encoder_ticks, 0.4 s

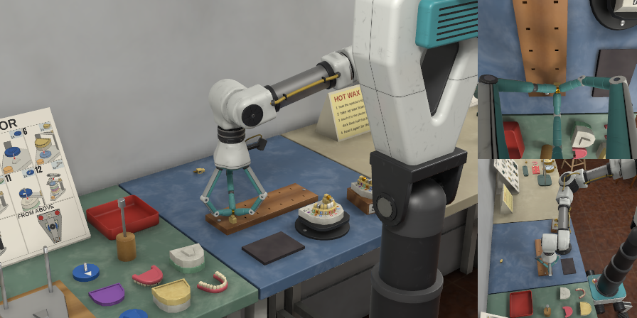R joints 62 19 -98 95 62 -77 -69, 498 21 17, -1 0 -100, -87 49 0, 6, tips 0 -9 166, 9 5 167, -9 4 167. Torso joints 513. Base. Camera -753 878 869, 74 -52 -42, -58 -82 -1
2759,2270,936,3133,2753,1173,1259,6,0,-9,166,9,5,167,-9,4,167,513,0,0,2048

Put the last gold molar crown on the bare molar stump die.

2753,2265,933,3122,2748,1180,1255,0,0,-7,165,5,3,165,-6,3,165,513,0,0,2048
